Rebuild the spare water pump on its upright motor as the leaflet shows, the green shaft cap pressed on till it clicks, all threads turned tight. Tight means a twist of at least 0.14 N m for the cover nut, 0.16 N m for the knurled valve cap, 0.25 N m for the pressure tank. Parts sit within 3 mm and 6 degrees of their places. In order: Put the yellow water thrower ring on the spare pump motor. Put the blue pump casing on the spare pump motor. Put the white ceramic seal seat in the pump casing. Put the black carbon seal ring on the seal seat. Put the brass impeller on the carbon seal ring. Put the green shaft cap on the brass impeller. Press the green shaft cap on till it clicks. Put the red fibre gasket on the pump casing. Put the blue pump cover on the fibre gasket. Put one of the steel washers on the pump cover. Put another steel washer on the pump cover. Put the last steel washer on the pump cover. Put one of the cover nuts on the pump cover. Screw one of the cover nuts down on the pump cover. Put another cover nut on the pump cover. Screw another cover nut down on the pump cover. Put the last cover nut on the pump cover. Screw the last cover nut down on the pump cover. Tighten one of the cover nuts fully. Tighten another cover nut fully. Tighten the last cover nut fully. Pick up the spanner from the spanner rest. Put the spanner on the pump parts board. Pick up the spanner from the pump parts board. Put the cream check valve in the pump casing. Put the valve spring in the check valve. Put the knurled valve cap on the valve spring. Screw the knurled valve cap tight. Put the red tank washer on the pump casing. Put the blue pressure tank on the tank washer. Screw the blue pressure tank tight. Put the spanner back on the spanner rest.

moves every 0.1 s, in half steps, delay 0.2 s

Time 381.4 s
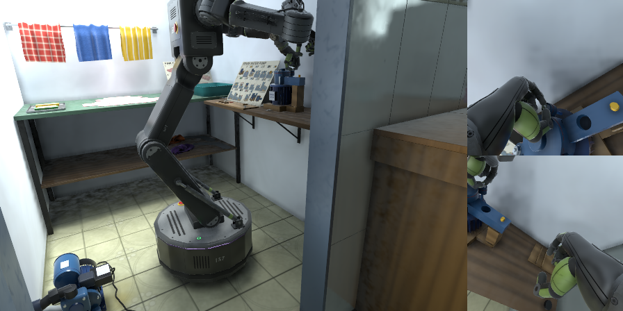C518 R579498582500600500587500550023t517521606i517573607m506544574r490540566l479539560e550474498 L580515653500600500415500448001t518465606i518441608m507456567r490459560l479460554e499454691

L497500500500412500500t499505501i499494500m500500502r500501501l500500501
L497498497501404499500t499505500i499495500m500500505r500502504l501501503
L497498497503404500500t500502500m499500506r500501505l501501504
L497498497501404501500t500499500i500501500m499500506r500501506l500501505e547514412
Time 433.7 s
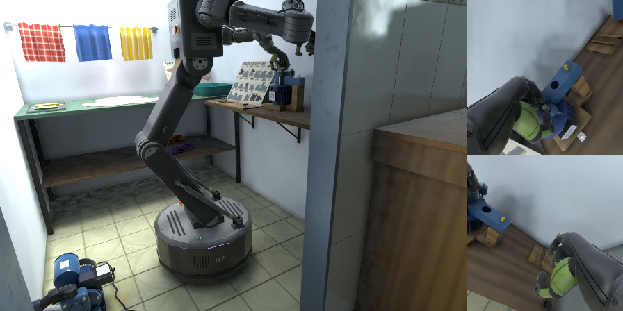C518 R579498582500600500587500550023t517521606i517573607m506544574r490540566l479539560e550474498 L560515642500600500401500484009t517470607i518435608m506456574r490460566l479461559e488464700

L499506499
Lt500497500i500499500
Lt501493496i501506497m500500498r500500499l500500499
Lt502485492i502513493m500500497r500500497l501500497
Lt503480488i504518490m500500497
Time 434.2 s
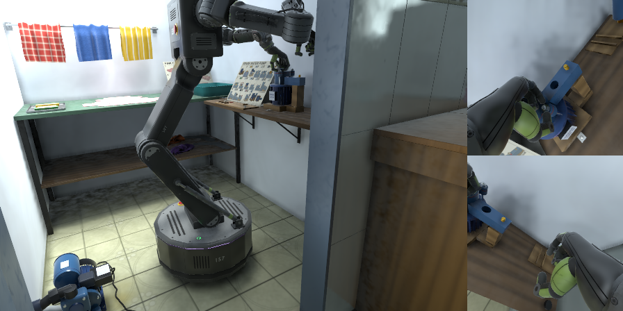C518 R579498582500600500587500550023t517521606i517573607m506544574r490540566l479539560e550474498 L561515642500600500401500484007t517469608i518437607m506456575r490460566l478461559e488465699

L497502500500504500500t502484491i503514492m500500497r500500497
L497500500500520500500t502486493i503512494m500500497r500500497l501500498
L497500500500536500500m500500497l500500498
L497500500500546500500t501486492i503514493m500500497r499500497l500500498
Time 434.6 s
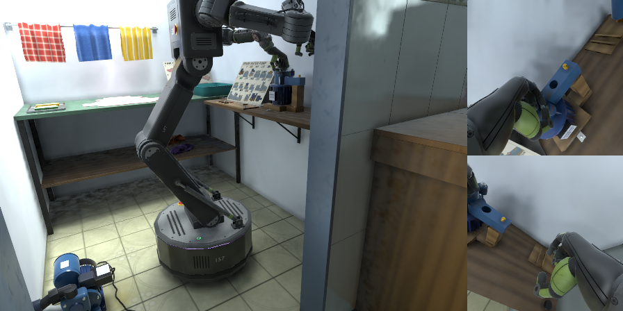C518 R579498582500600500587500550023t517521606i517573607m506544574r490540566l479539560e550474498 L560516642500600500401500487000t518463604i519443605m506456571r491460563l479461557e487465700

L497502500499548501500m500500497r499500497l500500498
L497502500499548501500e484488512
L496502498500546500500t499488493i503513493m500500497r500499497l500499498
L496502498500532500500t497489493i502512493m500500497l500499498
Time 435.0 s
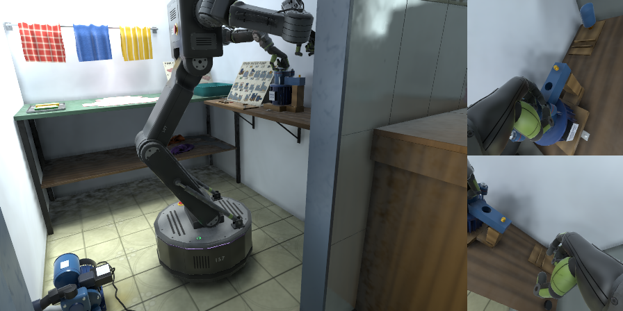C518 R579498582500600500587500550023t517521606i517573607m506544574r490540566l479539560e550474498 L561515642500600500402500518000t521462605i519442606m507456567r490460559l479461554e483463703

L495504497500514500500t496490494i502512494
L495504497m500499498r500499499l500499499
Lt498491495i499510494
Lt500493497i501508496
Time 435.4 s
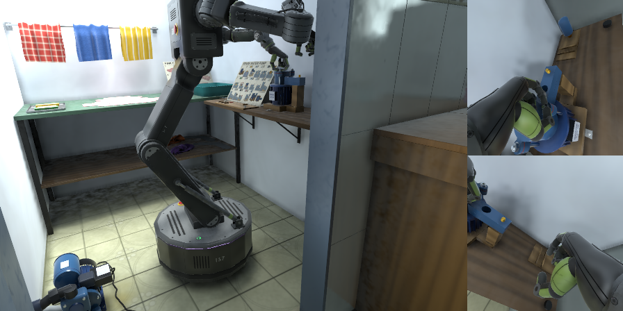C518 R579498582500600500587500550023t517521606i517573607m506544574r490540566l479539560e550474498 L560515642501600500406501535000t519462605i520443606m507456564r490459557l478460552e482462704

Lt500498499i500503499
Lt499501500i499499500m500501501r500501500l500501500
Lt500504502i500497500
Lt500505502i500495500
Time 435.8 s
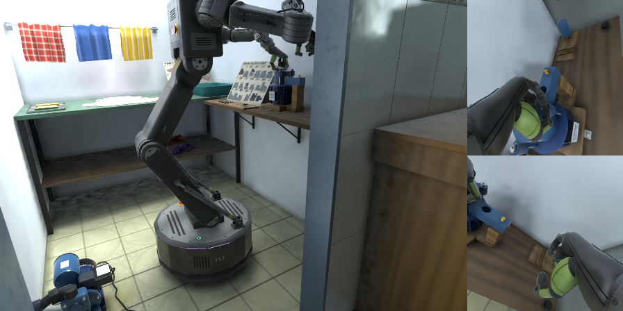C518 R579498582500600500587500550023t517521606i517573607m506544574r490540566l479539560e550474498 L560515641501600499406501535000t519463605i520443606m507455563r490458557l478459551e482462704

hold
Lt499506502i499495500
Lt499508503i499494501
Lt499509503i499493501
Lt499510503i499492502
Lt499511502
Lt499512502i498491502
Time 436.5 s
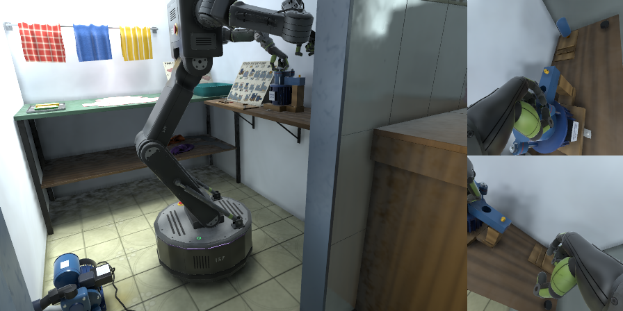C518 R579498582500600500587500550023t517521606i517573607m506544574r490540566l479539560e550474498 L560515642500600500406500535000t519463605i520442606m507456564r490459557l478460551e482462704

Lt499512502i498490502
Lt499513502i498488502
Lt499514501
Li498487502
Lt499515500i498486502
Lt498515500i497485503
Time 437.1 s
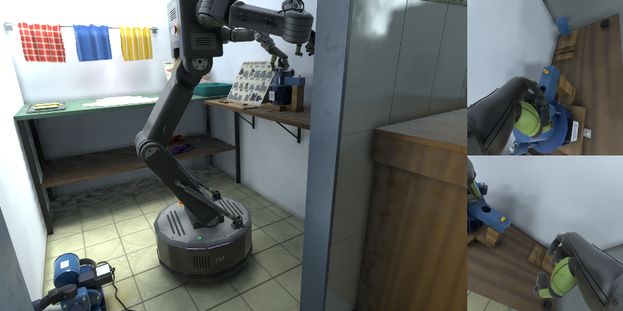C518 R579498582500600500587500550023t517521606i517573607m506544574r490540566l479539560e550474498 L560516642499600501406499535000t519464605i520442605m507456564r490459557l478460551e482462704

Lt498516500i497484503
L500496506t499518500i497481503m500500503r500500502l501500502
L500480506t498520500i495480503m500500506r500501504l501500503
L500462506496500498500t499520499i495478503m500500506r500500507l501501503
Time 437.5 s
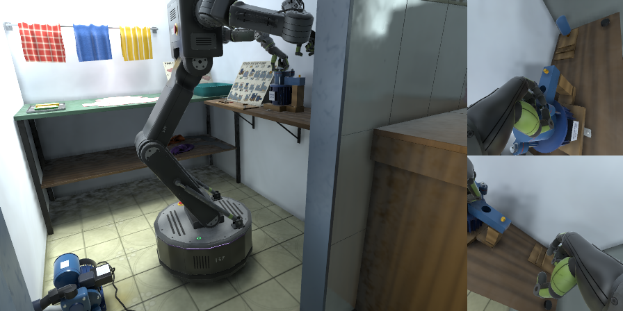C518 R579498582500600500587500550023t517521606i517573607m506544574r490540566l479539560e550474498 L560516642499600502406499535000t518464605i520442605m507456564r490459557l478460551e483462703

L505448509496488496500t499520499i494477503m500500506r500500505l500501505
L513440512496470493500t499516500i497493502m500500505r500500505l500501505
L526436520498446491500t500511500i499499501m500500502r500500501l500500503
L539438529499424490500t500508499i499501499m500500497r500500497l501499498
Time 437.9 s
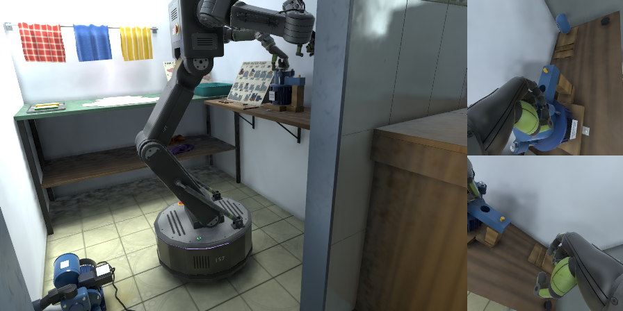C518 R580498582500600500587500550023t517521606i517573607m506544574r490540566l479539560e550474498 L560515641496600502404496529000t517463606i519442606m507457571r490460563l479461556e484461703

L549438540501412489500t501506498m500500497r500500497e546472470
L494498503500514500500t501504498i499495498m500500497r500500497e496498504
Lm500500497r500500497l500500498
Lt501497499i500500498l500500498
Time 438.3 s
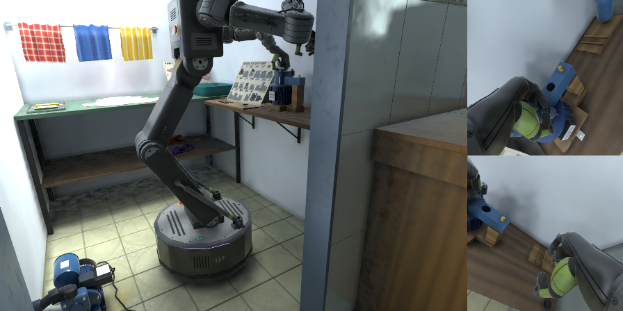C518 R579498581500600500587500550023t517521606i517573607m506544574r490540566l479539560e550475498 L562515641495600499401495486005t515473607i519450608m507457570r490460562l479460556e488462700

Lt501494500i500505500m500500497r500499498
Li500504500m500499498l500499499
L532492527502482496500t500501501i498489502m500500507r500500507l500501506
L599492572503446492500i498486501
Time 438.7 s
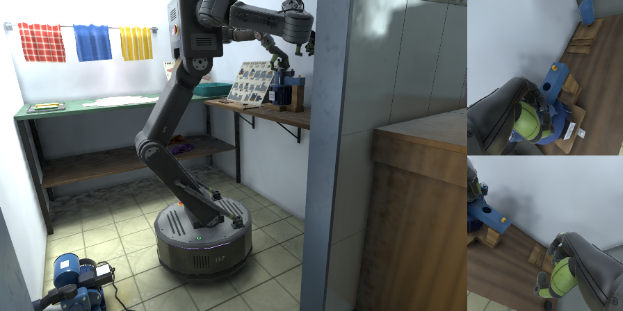C518 R580498582500600500587500550023t517521606i517573607m506544574r490540566l479539560e550475498 L561515641495600500400495508002t517469606i519446606m507456567r490459559l479460554e487462701

L631490598503418489500i498485501l500501505
L505504503499500501500t495490494i500498500
Lt494489494i500503500
L510502505t494489493
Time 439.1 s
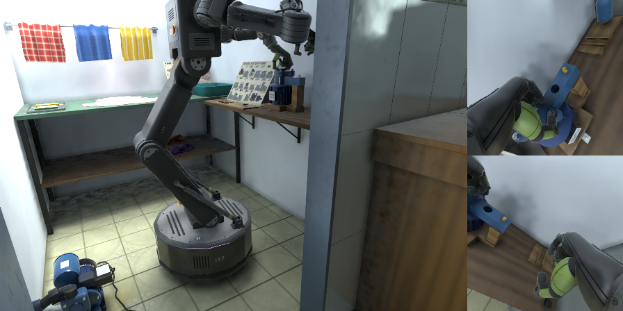C518 R578497582501600500587500550023t517521606i517573607m506544574r490540566l479539560e550475498 L564514643496600500400496498018t523477611i517433608m507457574r490460566l479461559e489462699

Lt494487493
Lt494485492i500501500
Lt495484492
L509496510
